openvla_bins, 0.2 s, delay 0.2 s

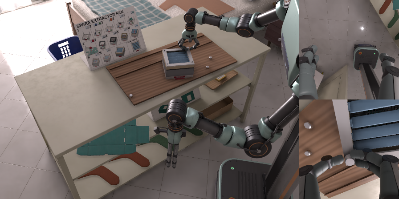R 240 -312 1839, 1 70 71, -100 2 0, 16, tips 0 -19 129, 12 9 128, -12 20 131. L 101 208 1224, 2 70 71, 20 -70 68, 126, tips 0 75 145, 12 -74 147, -12 -74 147. Base. Camera 1214, -2 -70 -71

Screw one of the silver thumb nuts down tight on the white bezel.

128 128 128 128 126 125 44 128 128 128 128 127 128 128 128 128 128 128 128 128 128 128 255 128 128 128 128 128 128 128 128 128 128 128 128
